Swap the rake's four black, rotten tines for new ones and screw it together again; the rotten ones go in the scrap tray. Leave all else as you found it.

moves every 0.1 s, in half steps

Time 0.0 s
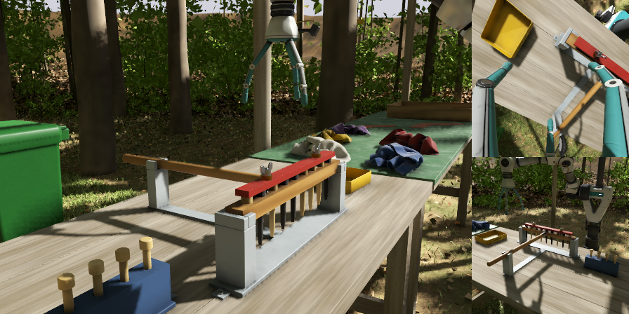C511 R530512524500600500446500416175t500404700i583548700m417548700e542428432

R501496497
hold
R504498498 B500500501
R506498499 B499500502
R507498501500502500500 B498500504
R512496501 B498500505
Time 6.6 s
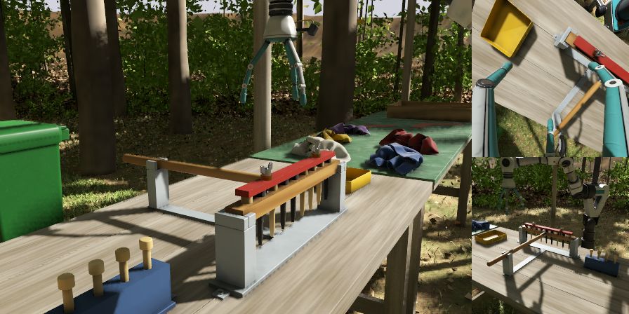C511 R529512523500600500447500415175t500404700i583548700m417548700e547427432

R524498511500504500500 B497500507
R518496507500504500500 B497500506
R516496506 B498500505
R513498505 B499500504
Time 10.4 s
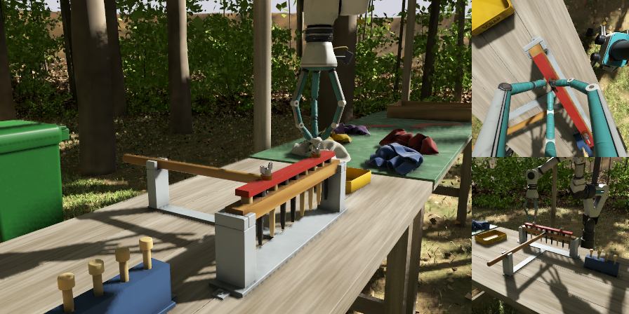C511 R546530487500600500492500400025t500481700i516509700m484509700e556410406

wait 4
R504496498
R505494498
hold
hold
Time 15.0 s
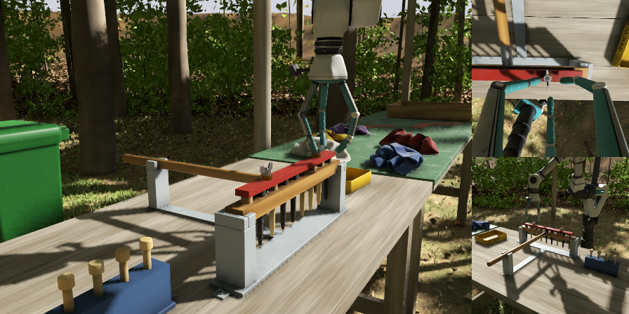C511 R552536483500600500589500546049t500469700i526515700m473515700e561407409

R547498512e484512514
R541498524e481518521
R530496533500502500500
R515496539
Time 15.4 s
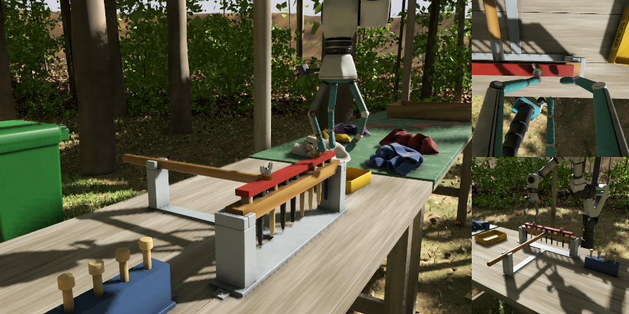C511 R557536487500600500589500545050t500466700i526515700m473515700e559409411

R503496542t500504500
R486498537t500504499
R471496528502504499500t500504499
R461496515t500504499
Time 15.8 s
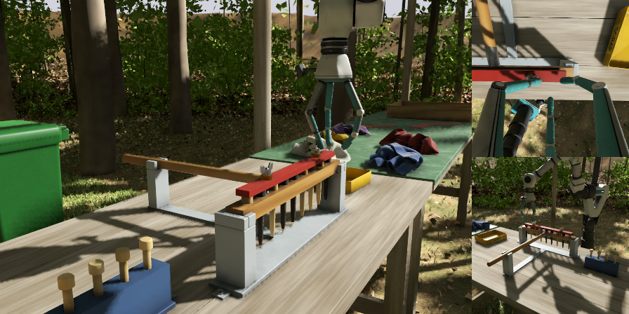C511 R555536492500600500589500545047t500472699i526515700m473515700e558411415

R458498499
R462496482t500498501
R472498466501502502500t500496501
R488498457t500494501
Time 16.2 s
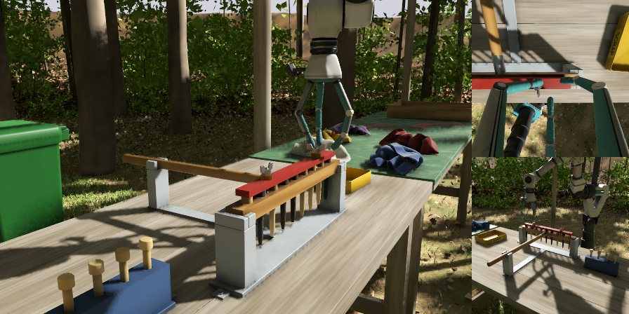C511 R550536490500600500590500543045t500475699i526515700m473515700e555412413

R503498453498504501500t500492501
R520496456t500492501
R534498463t500494501
R543496479500502500500
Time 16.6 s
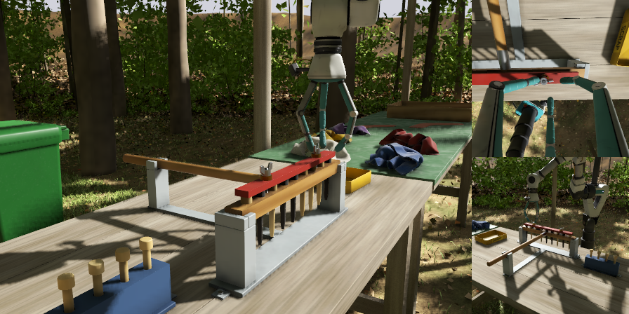C511 R551536485500600500591500542051t500465700i526515700m473515700e556410408

R548498494
R544498511t500503500
R535498526500502500500t500506500
R520498537t500508499
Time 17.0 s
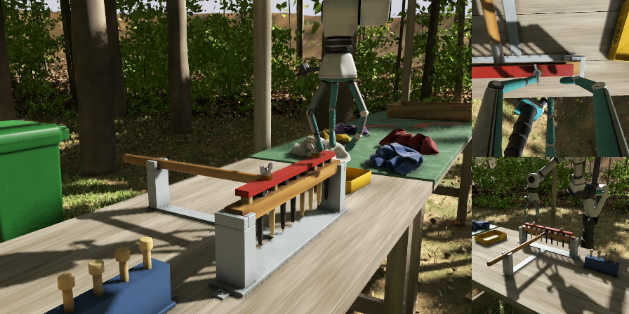C511 R557536486500600500591500541053t500463701i526515700m473515700e559409410

R506498543t500509499
R488496542502502499500t500509498
R473498534
R462498519500504500500t500504499
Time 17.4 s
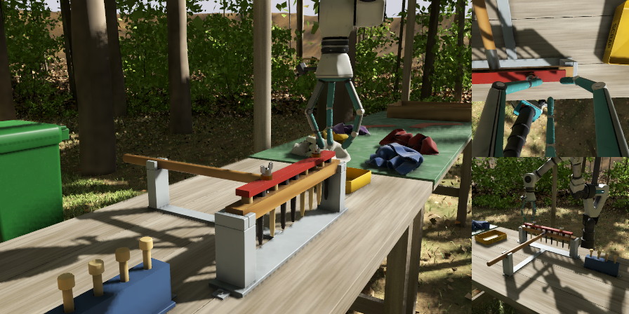C511 R556535491500600500591500541046t500473699i526515700m473515700e558411414

R459498501
R463496481t500498501e476514484
R472496466t500495501e480508474
R485498456500502500500t500493502e486502469
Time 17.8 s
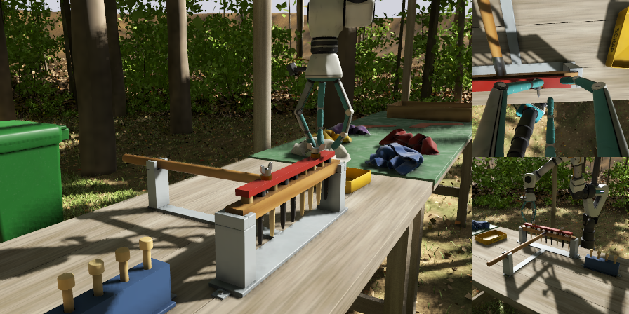C511 R550535490500600500592500539044t500476698i526515700m473515700e555412412

R501498452t500492502
R520498456500504500500t500492502
R534498463t500495501
R545496478t500496500
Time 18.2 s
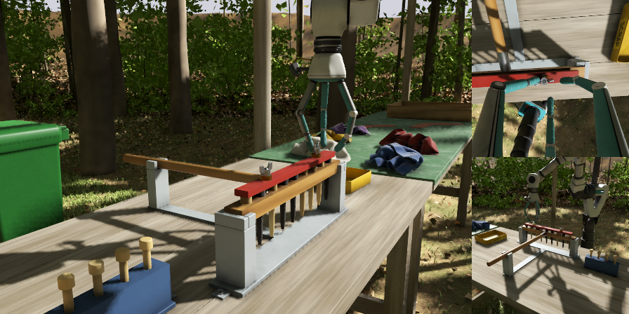C511 R551535485500600500593500538050t500467701i526515700m473515700e555411407

R548496494500502500500t500500499
R544496511
R535498524t500505499
R523498523t500508499
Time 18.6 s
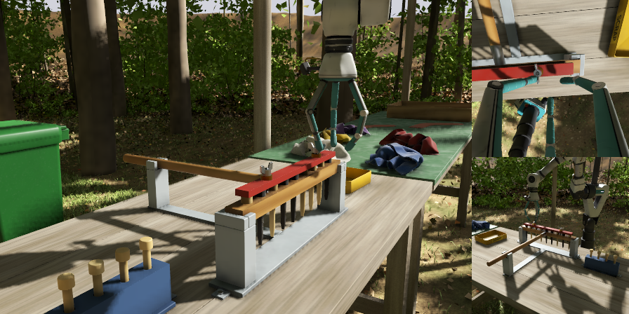C511 R557535486500600500593500537053t500462700i526515700m473515700e558409408

Rt500509499
Rt500509499
Rt500508499
Rt500506499
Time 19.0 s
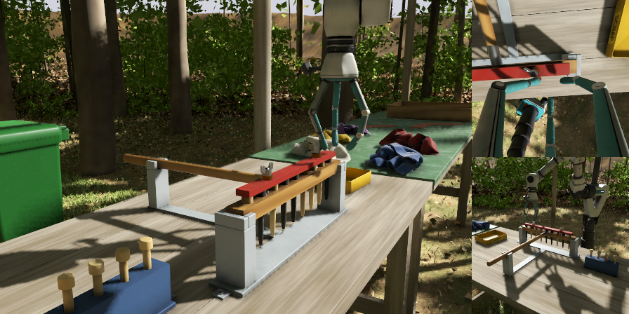C511 R558535487500600500593500537047t500471699i526515700m473515700e558410410

Rt500504499
hold
R503498501t500501499
R500498511500502500500
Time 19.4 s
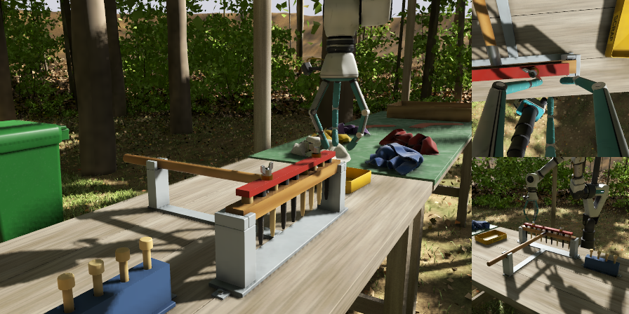C511 R558535487500600500593500537046t500474698i526515700m473515700e558410411

R499498522t500497501
R489496529t500496501
R476496530500502500500t500496501
R465498520t500497501
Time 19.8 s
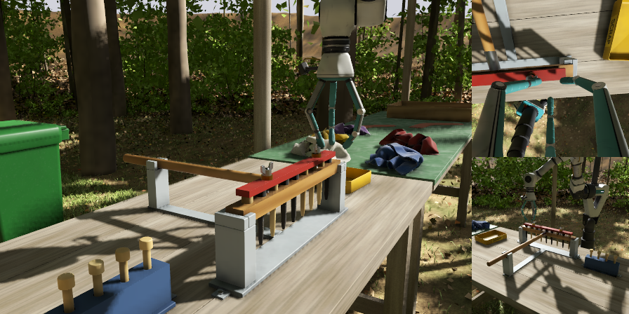C511 R557535491500600500593500536047t500471699i526515700m473515700e557411413

R459498505501504502500t500497501
R461498486t500496501
R468496472
R482496460500502500500t500494501
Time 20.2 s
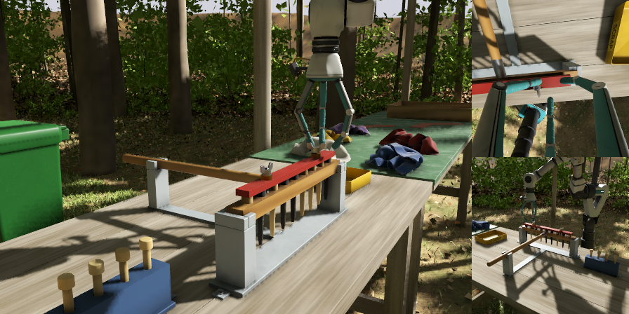C511 R551535491500600500594500535047t500472699i526515700m473515700e555412412

R494496452500502500500
R513496455
R529496461500502500500t500497500
R542496475500502500500
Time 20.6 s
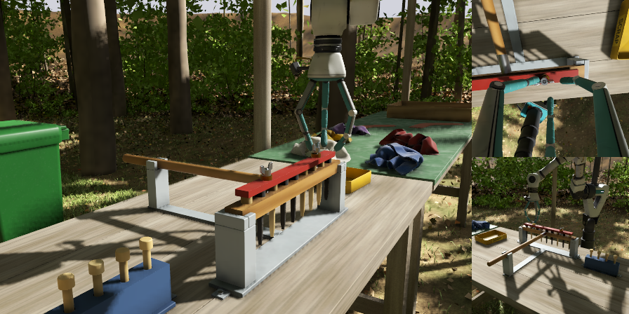C511 R551535485500600500594500534051t500466700i526515700m473515700e555411406

R548496490
R544496507500502500500t500503500
R538498523500502500500t500505499
R526498534t500507499
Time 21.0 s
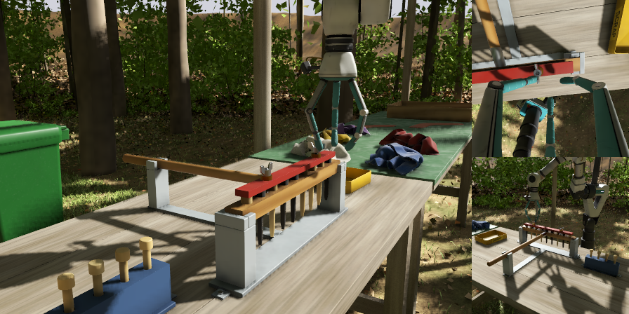C511 R557535485500600500595500533053t500463700i526515700m473515700e558409407

R512498543500502500500t500509499
R494496542t500509499
R479496542502504499500t500507499
R467498525
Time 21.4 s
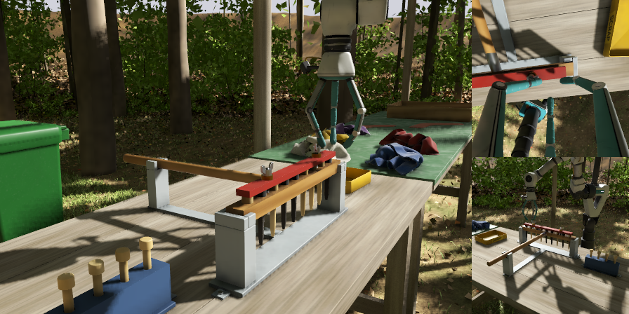C511 R557535490500600500595500532046t500472699i526515700m473515700e557411413

R458498509500504500500e471524504
R460498489t500497501
R466496473t500495501
R481496462501502502500t500493501
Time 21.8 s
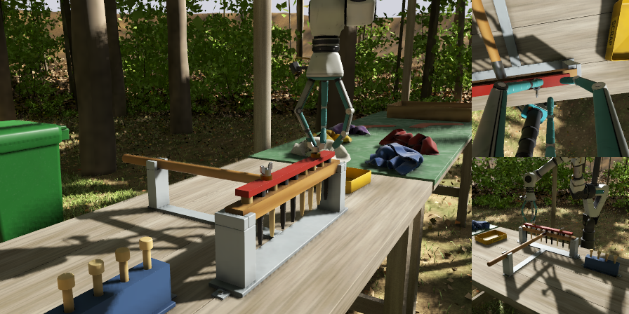C511 R550535490500600500595500531044t500475699i526515700m473515700e554413411

R495496454t500492501
R510496454500504500500t500492501
R527498458t500494501
R540498472
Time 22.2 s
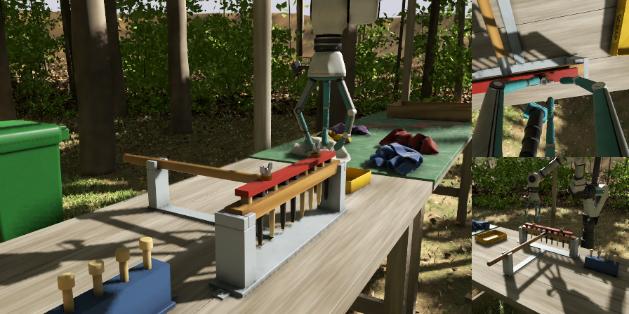C511 R551535484500600500596500529051t500466700i526515700m473515700e554412405

R546498486
R546498506500502500500t500502500
R538498523t500503500
R526498534t500503500
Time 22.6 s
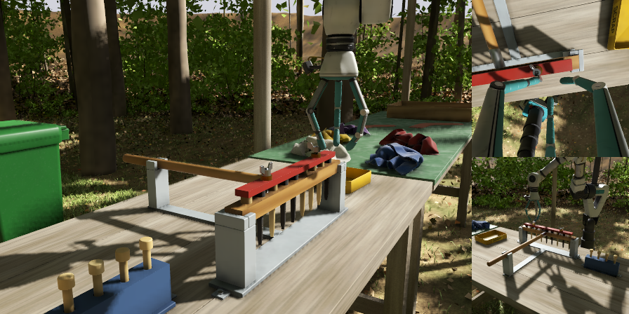C511 R557535484500600500596500528050t500467700i526515700m473515700e557410407

R511498539500502500500
R494498537
R481498530500502500500
R478492520
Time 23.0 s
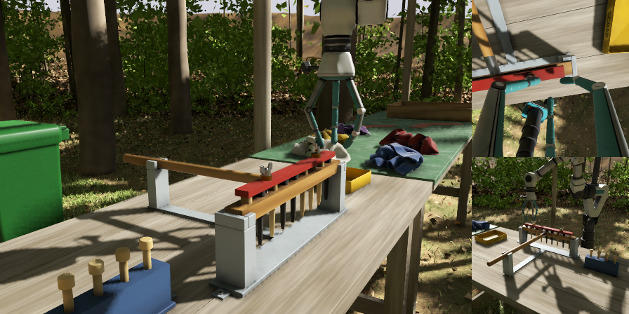C511 R556535490500600500596500527049t500469700i526515700m473515700e556411412

R487486510
R491474500
R489468490
R468472472
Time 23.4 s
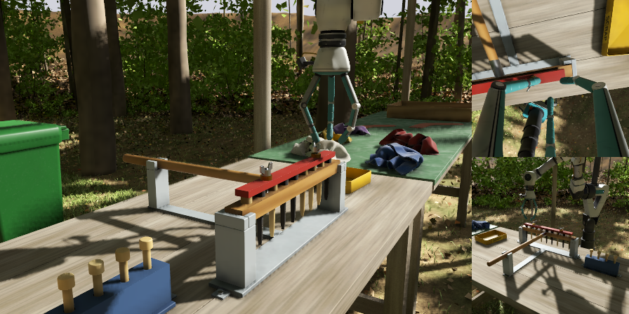C511 R554531491500600500596500527049t500469700i526515700m473515700e555412411

R448484457
R448508455
R463532466
R483534481
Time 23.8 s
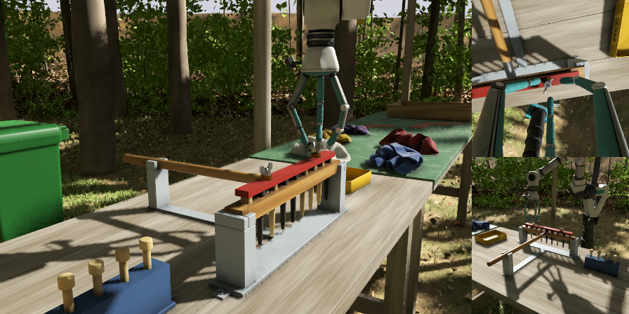C511 R547533485500600500596500527049t500469700i526515700m473515700e553413405

R495524493
hold
R501502497
hold
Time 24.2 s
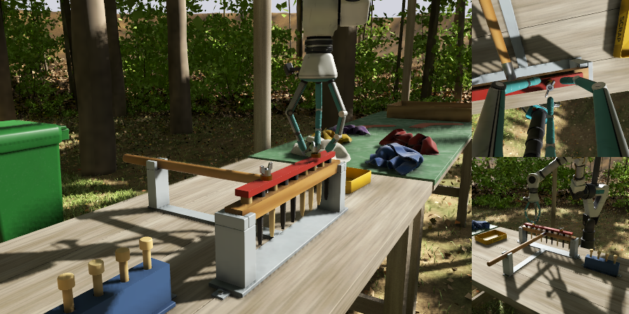C511 R546536484500600500596500527049t500469700i526515700m473515700e552413406

hold
R502498499501498502500t500503500i499499500m502499500
R501500497501496502500t500506500i496497500m505497500
hold
Rt500506500i496498500m505497500
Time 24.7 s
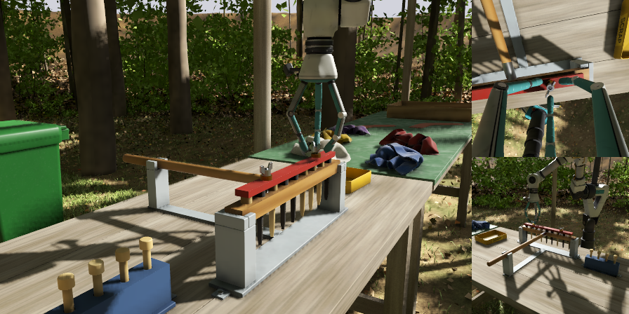C511 R546536484500600500596500528039t500474700i523513699m477513700e553413406

Rt500506500i496498500m505497500
R502498499500498500500t500506500i496498500m505497500
Rt500506500i496498500m505497500
Rt500506500i496498500m505497500
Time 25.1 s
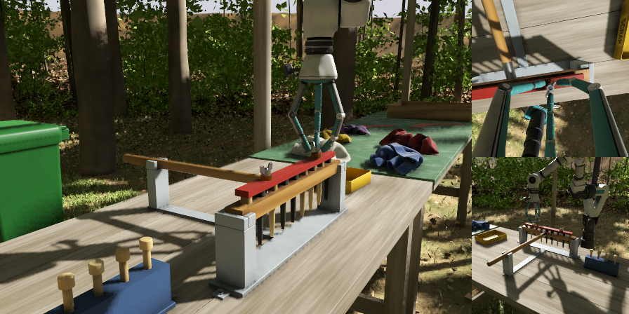C511 R546536484500600500596500529027t500482700i519511699m483510700e553413406

Rt500506500i496498500m505497500
Rt500506500i496497500m505497500
Rt500506500i496497500m505497500
Rt500501500i496497500m500499500
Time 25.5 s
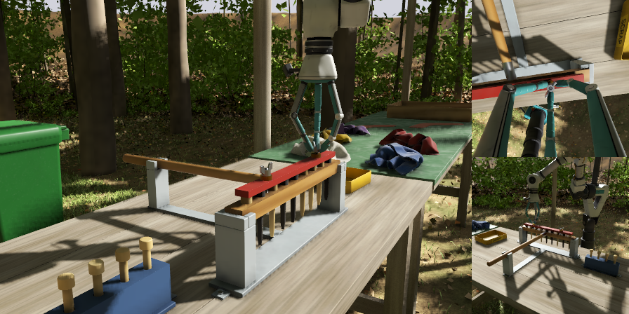C511 R546536484500600500596500529017t500487700i515509700m488508700e553413406

Rt500500499i495497500
Ri495497500
R503496497i495496499
R503492497i498498499
